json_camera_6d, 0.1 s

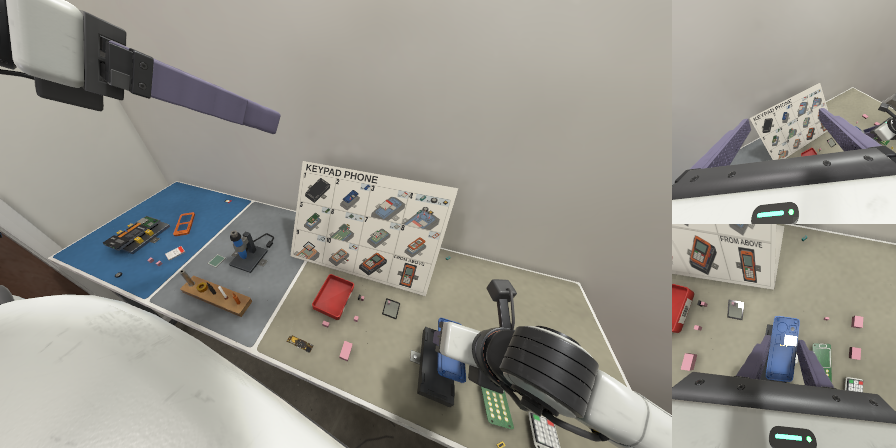R 241 245 459, 12 39 91, 94 24 -23, 49. L -127 -152 288, 60 -6 80, 71 50 -50, 128. Base. Head 29 43. Camera 573, 0 -73 -68
{"right": {"position": [0.241, 0.245, 0.459], "rotation": [0.308, -0.888, 0.343, 0.944, 0.239, -0.228], "gripper": 0.049}, "left": {"position": [-0.127, -0.152, 0.288], "rotation": [0.369, -0.864, -0.343, 0.707, 0.501, -0.500], "gripper": 0.128}, "base": [0.000, 0.000, 0.000], "head": [0.504, 0.747]}

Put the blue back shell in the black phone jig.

{"right": {"position": [0.223, 0.261, 0.458], "rotation": [0.319, -0.886, 0.337, 0.938, 0.244, -0.246], "gripper": 0.046}, "left": {"position": [-0.127, -0.152, 0.288], "rotation": [0.369, -0.864, -0.344, 0.707, 0.501, -0.500], "gripper": 0.128}, "base": [0.000, 0.000, 0.000], "head": [0.504, 0.747]}
